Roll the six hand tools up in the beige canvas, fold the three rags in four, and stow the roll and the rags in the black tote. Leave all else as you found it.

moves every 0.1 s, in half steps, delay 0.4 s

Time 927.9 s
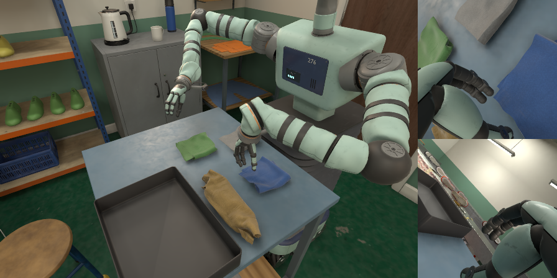C537 R464607431480581445473441424050t513508605i518570605m504571605e487549536 L527627384520592466546461420044t513489605i518432606m503432605e586580337

L549502490525504513500
L543510492523504512500
L535514493520504510500
L527516498516504508500
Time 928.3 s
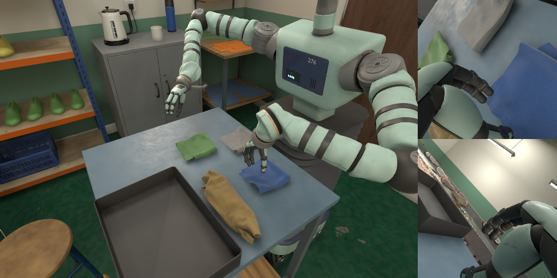C537 R464607431480581445473441424050t513508605i518570605m504571605e487549536 L535626382512597479546476415044t513489605i518432606m503432605e598583334

L519512500513502506500
L513506499510502504500
L507502500
hold
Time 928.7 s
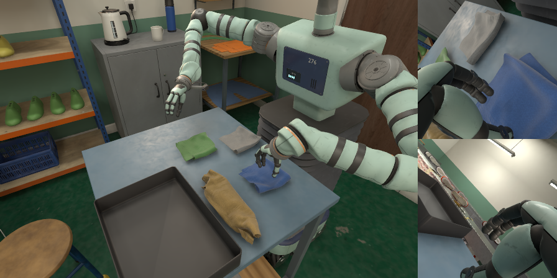C537 R464607431480581445473441424050t513508605i518570605m504571605e487549536 L543629381502600495545494411044t513489605i518432606m503432605e615586332

hold
hold
L502504501
L502512501
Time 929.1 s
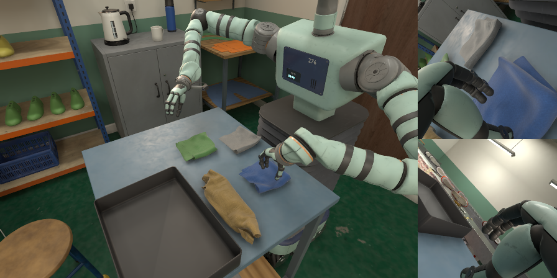C537 R464607431480581445473441424050t513508605i518570605m504571605e487549536 L545631381500600500544500410044t513489605i518432606m503432605e621589333

L502518501
L502520501
L502518501
L502518501
L502516501
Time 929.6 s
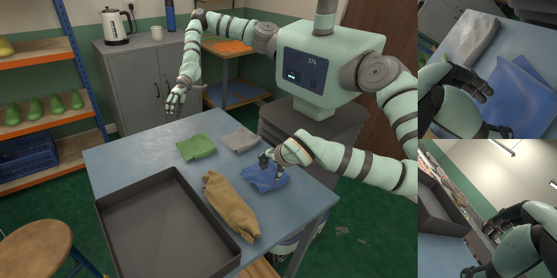C537 R464607431480581445473441424050t513508605i518570605m504571605e487549536 L545633381500600500544500410044t513489605i518432606m503432605e621590333

L502512501
L502506501
hold
hold
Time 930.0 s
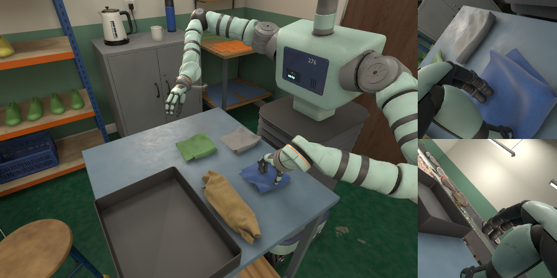C537 R464607431480581445473441424050t513508605i518570605m504571605e487549536 L545637381500600500544500410044t513489605i518432606m503432605e621592334

hold
Lt500497500i500504500m500503500
Lt500495500i500505500m500505500
Li500505500
Lt500495500i500506500m500505500
Lt500495500i500506500m500505500
Li500506500m500505500
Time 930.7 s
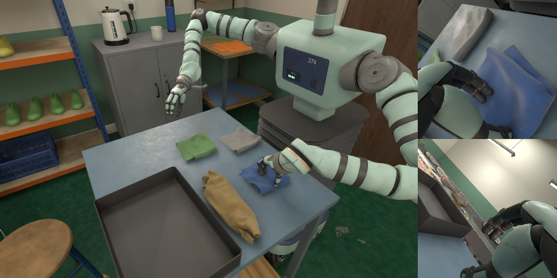C537 R464607431480581445473441424050t513508605i518570605m504571605e487549536 L545639381500600500544500410042t513488605i518434606m503434605e621593335

Lt500495500i500506500m500505500
Lt500495500i500507500m500505500
Lt500494500i500507500m500505500
Lt500493499i500508499m500505500
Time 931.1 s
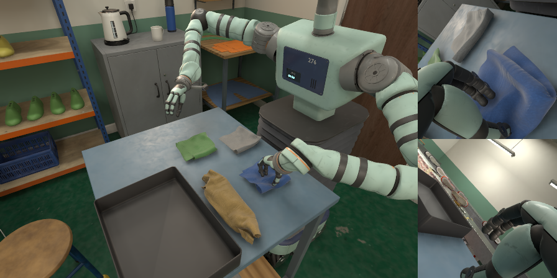C537 R464607431480581445473441424050t513508605i518570605m504571605e487549536 L545639381500600500544500410033t513484605i518438606m503439605e621593335

Lt500493499i500508499m500505500
Lt500494500i500508500m500505500
Lt500495500i500506500m500505500
Lt500494500i500508499m500506500
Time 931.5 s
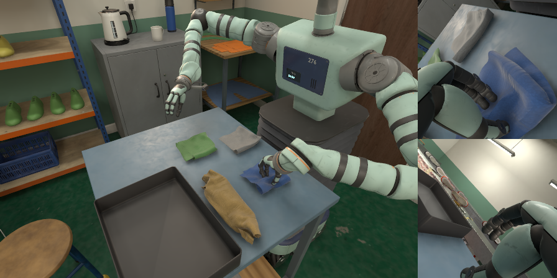C537 R464607431480581445473441424050t513508605i518570605m504571605e487549536 L545639381500600500544500410025t512481605i518444606m503444605e621593335

Lt501493499i500509498m500506499
Lt501492499m500506499
Lt501497499i500503499m500506499
Lm500505500
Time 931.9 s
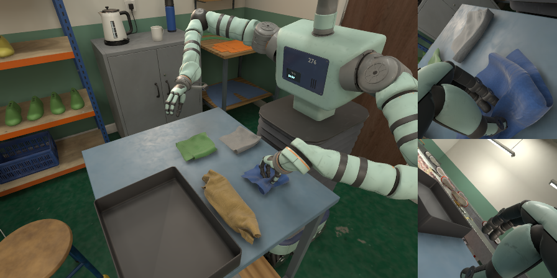C537 R464607431480581445473441424050t513508605i518570605m504571605e487549536 L545639381500600500544500410014t512477605i518451606m503449606e621593335

Lm500506499
Lm500506499
Lt501490498i499505498m501503498
Lt502479493i498512495m501505496
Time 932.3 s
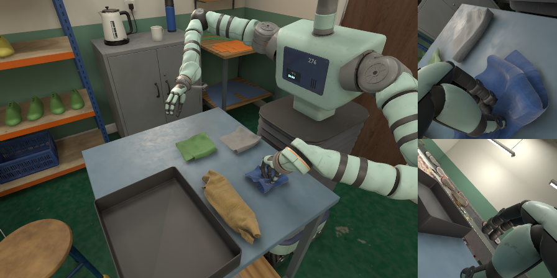C537 R464607431480581445473441424050t513508605i518570605m504571605e487549536 L545639381500600500544500410007t512475605i518455606m503455606e621593335

Lt504471488i498517492m501508495
Lt504471488i499517492m501509495
hold
hold
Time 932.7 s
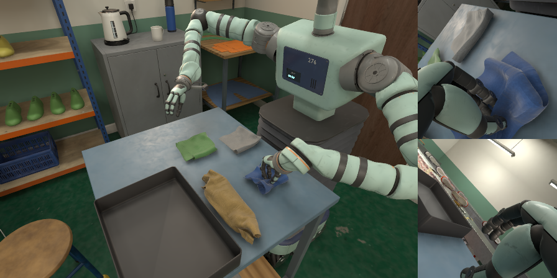C537 R464607431480581445473441424050t513508605i518570605m504571605e487549536 L545639381500600500544500410006t512476605i518456605m503458606e621593335

Lt504471487i499517491
Lm498509495
hold
hold
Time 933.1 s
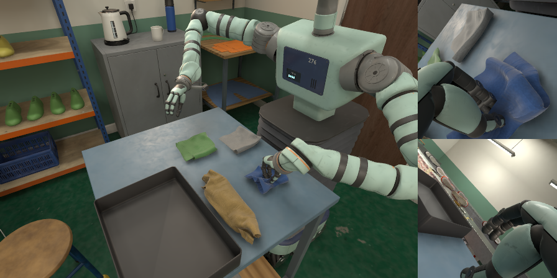C537 R464607431480581445473441424050t513508605i518570605m504571605e487549536 L545639381500600500544500410003t512473605i517458605m506458605e621593335

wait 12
L503500499
hold
L502498501
hold
hold
hold
L503490499
L501482498502500501500
L500476500503498502500
L500472500
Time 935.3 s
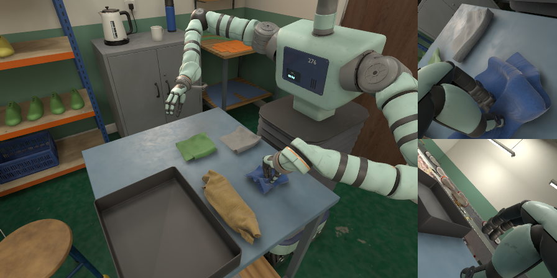C537 R464607431480581445473441424050t513508605i518570605m504571605e487549536 L545639381500600500544500410002t512473605i517458605m507458605e621593335

L500472500502498501500
L500472500
L500474500502500501500
L501478498502500501500
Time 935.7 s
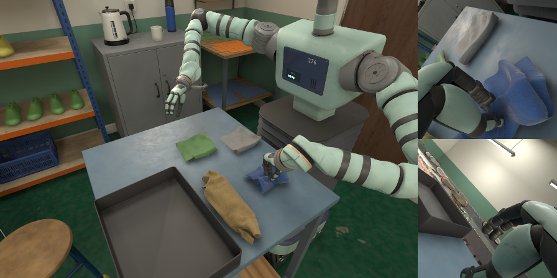C537 R464607431480581445473441424050t513508605i518570605m504571605e487549536 L545635380499600501545502411002t512473604i517458605m507458605e622592334

hold
L502494501502500501500
hold
hold
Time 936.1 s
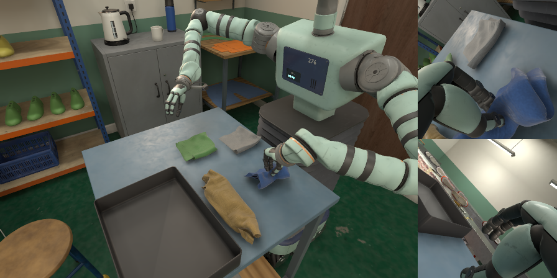C537 R464607431480581445473441424050t513508605i518570605m504571605e487549536 L544630380499600502545503411002t512473604i517458605m507458605e621588333

L500490500500498500500
L499478497502496501500
L498466496503492502500
L497458493503490502500
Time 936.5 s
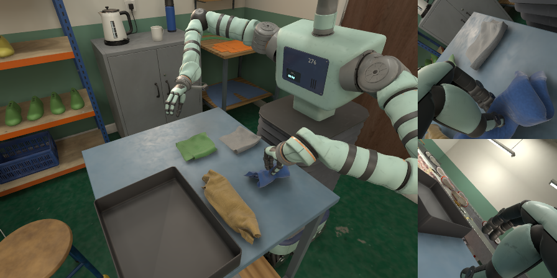C537 R464607431480581445473441424050t513508605i518570605m504571605e487549536 L544629380498600503545504411002t512473604i517458605m507458605e622588333

L495454492503490502500m497510495
L495452492503490502500
L494454491505490503500
L492458490505488503500e504490498
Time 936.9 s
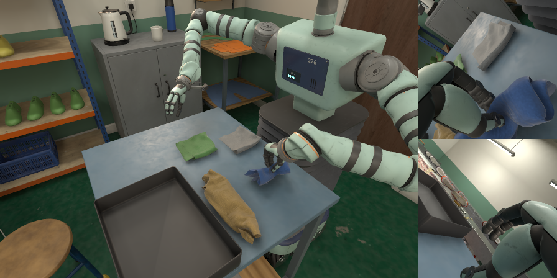C537 R464607431480581445473441424050t513508605i518570605m504571605e487549536 L544624379497600505549505413002t511473604i517458605m507458605e622586332

L491464487502486504500
L491468487502486504500
L488474485504482505500
L486480482504480505500
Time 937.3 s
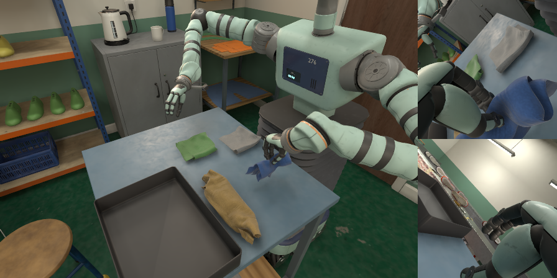C537 R464607431480581445473441424050t513508605i518570605m504571605e487549536 L542614377495600507556509418002t511473604i517458605m506457606e623580331

L484484480503480507500
L484486480503478507500
L484486480503478507500
L483484482503478507500
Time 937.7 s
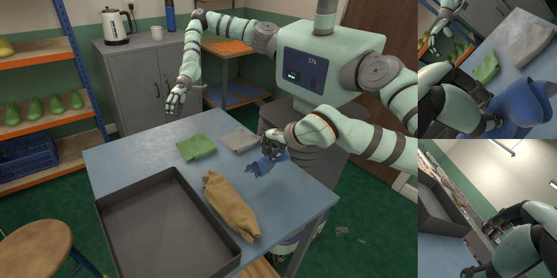C537 R464607431480581445473441424050t513508605i518570605m504571605e487549536 L539608374491599509566513426002t511472604i517458605m506457606e625578330

L483484482503478507500
L486486482503478507500
L486486482503478507500t506472488
L483484482503478507500
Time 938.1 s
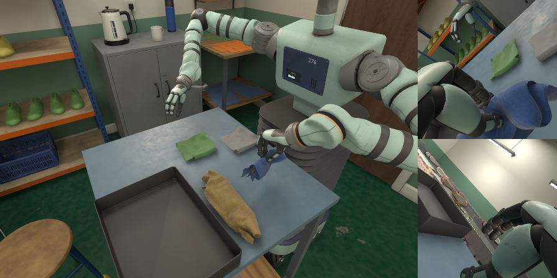C537 R464607431480581445473441424050t513508605i518570605m504571605e487549536 L535605369485598510576518438002t510472604i517458605m506457606e627576330

L483484482503478507500
L483486482503480507500i498517492
L484486480503480507500
L484484480504478505500
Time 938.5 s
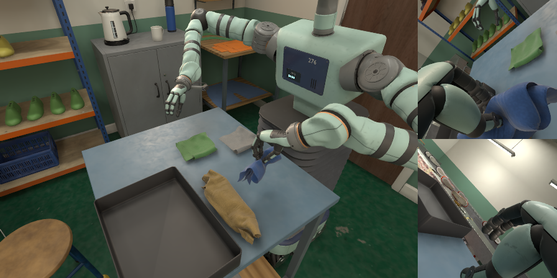C537 R464607431480581445473441424050t513508605i518570605m504571605e487549536 L530602364478597509586523454002t510472604i517458605m506456606e628575330

L485484483504478505500i497517491m498512493
L485486483503478507500
L483486482501478506500
L483486482501480506500t507471487
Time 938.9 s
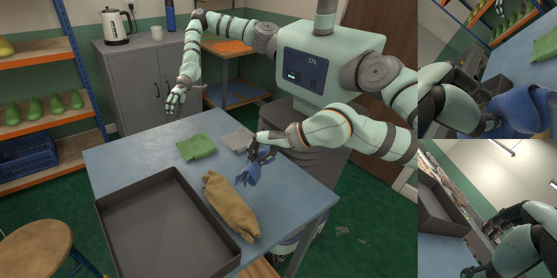C537 R464607431480581445473441424050t513508605i518570605m504571605e487549536 L526599360473596508591528469002t509472604i518459605m506456606e628575330

L490490489501488506500m500513493
hold
hold
hold
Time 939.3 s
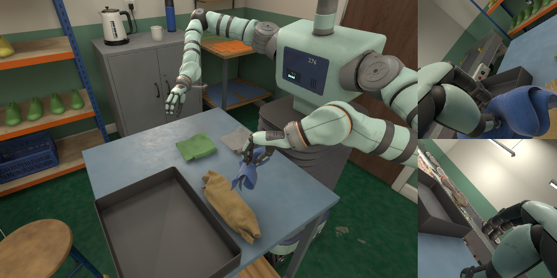C537 R464607431480581445473441424050t513508605i518570605m504571605e487549536 L522597356469595505593532483002t509472604i518459605m504456606e627575330

L490494489501490503500
L477492476500480504500
L470494472499478506500
L467496470500478507500
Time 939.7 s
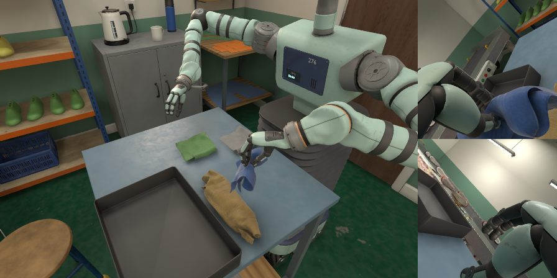C537 R464607431480581445473441424050t513508605i518570605m504571605e487549536 L521596355467594505593534486001t508472604i518459605m504456607e627575330

L466498467499478506500t508471488
L466498467499478506500
L466498467497478508500
L465496466497478508500i497517491
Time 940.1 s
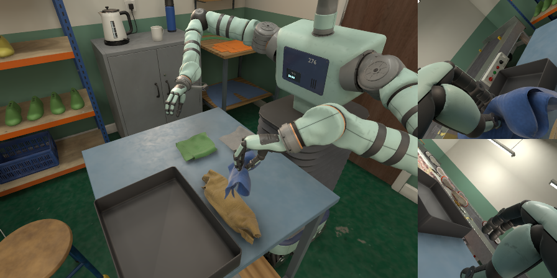C537 R464607431480581445473441424050t513508605i518570605m504571605e487549536 L515596350463593500593537499001t508472604i518460605m504456607e624577330

L466496467499478506500
L466496467499478506500
L466496467497478508500t508471487
L466498467497478508500
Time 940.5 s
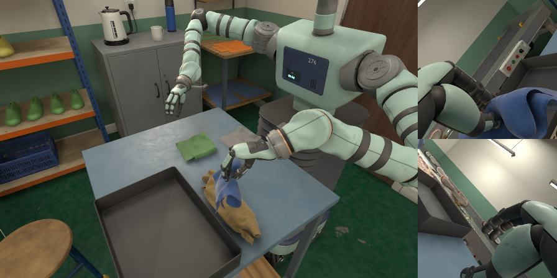C537 R464607431480581445473441424050t513508605i518570605m504571605e487549536 L507596342459591493590541514001t508472604i518460605m504456607e617582331

L465498466497478508500
L465500466497478508500
L467504470497482505500
L469506474497488505500
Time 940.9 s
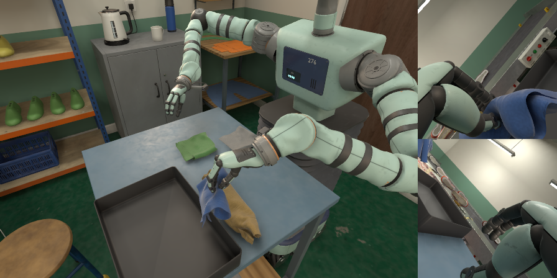C537 R464607431480581445473441424050t513508605i518570605m504571605e487549536 L498596333457589484584546530001t507472604i518460605m504456607e607588333

L470512476497490505500
L470516476497492505500
L469518478
L468520480498496503500
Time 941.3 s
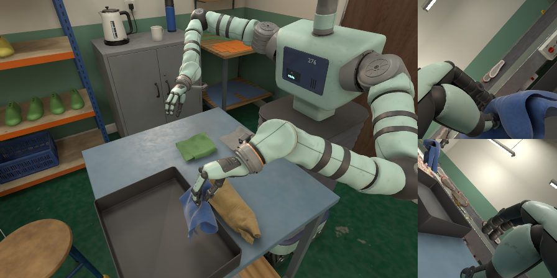C537 R464607431480581445473441424050t513508605i518570605m504571605e487549536 L491597326456587478578549539001t506472604i518460605m504456607e600591336

L469520478497496505500
L468520480497496505500
L468520480
L469520478498498503500
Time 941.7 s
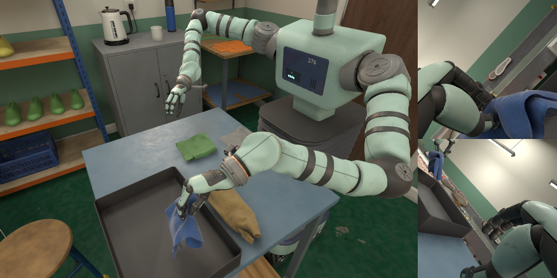C537 R464607431480581445473441424050t513508605i518570605m504571605e487549536 L483601321455585474575552542001t506472604i518460605m504456607e594593339

L471518479497496505500
L473518483
L480512487498498503500
L487506490
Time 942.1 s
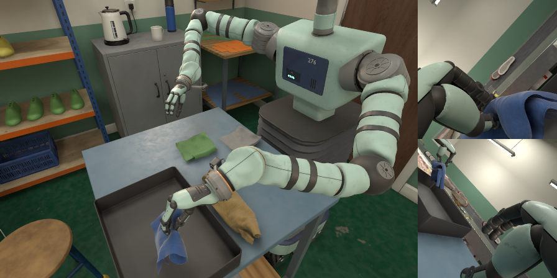C537 R464607431480581445473441424050t513508605i518570605m504571605e487549536 L475606316453584472572555543001t506471604i518460605m504456607e587594342

L496502495
hold
hold
hold
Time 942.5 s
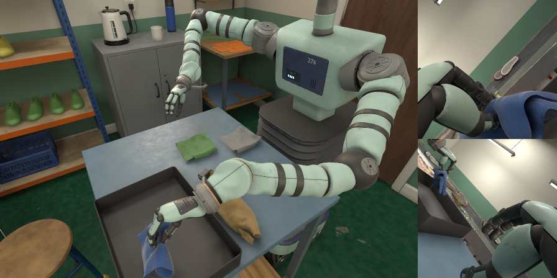C537 R464607431480581445473441424050t513508605i518570605m504571605e487549536 L469611312452582470570557543001t506471604i518460605m504456607e581594346

hold
hold
hold
hold
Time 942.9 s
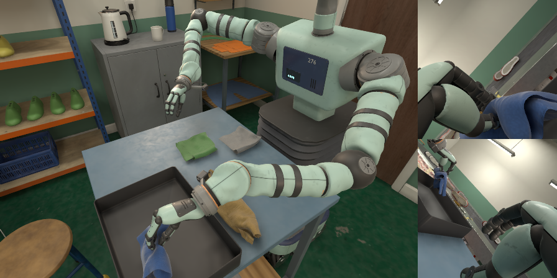C537 R464607431480581445473441424050t513508605i518570605m504571605e487549536 L469611311452582470570557543001t506471604i518460605m504456607e580594346

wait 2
L495500497500498504500
L487506494499498506500
L482514491496500507500
L479520489495500508500
L476520490495500508500
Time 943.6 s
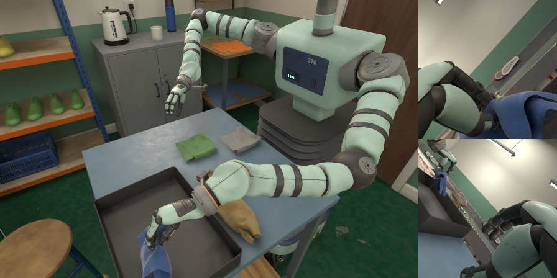C537 R464607431480581445473441424050t513508605i518570605m504571605e487549536 L469611311451582469570557543001t506471604i518460605m504456607e580594346

L478518491495500508500
L487520494496500507500
L498522499
L508522505
